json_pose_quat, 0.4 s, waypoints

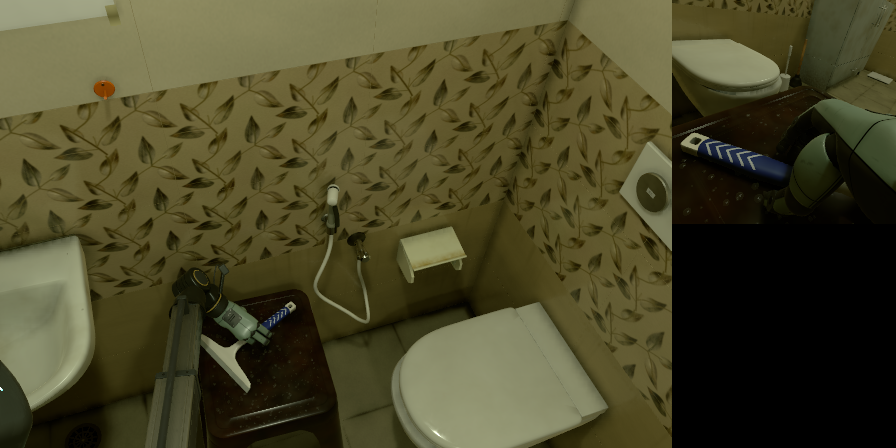R 339 663 519, 38 12 -92, 45 -89 7, 45, tips 15 17 124, 23 77 125, 6 76 125, -10 40 66. Camera 246 -145 1886, 23 61 -76, 95 -32 3
{"arm": {"position": [0.339, 0.663, 0.519], "rotation": [0.011, -0.950, -0.236, -0.203], "gripper": 0.045, "thumb": [0.015, 0.017, 0.124], "index": [0.023, 0.077, 0.125], "middle": [0.006, 0.076, 0.125], "ring": [-0.010, 0.040, 0.066]}}

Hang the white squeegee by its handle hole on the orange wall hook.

{"arm": {"position": [0.338, 0.663, 0.515], "rotation": [0.012, -0.951, -0.235, -0.203], "gripper": 0.040, "thumb": [0.015, 0.022, 0.124], "index": [0.023, 0.074, 0.125], "middle": [0.006, 0.072, 0.125]}}
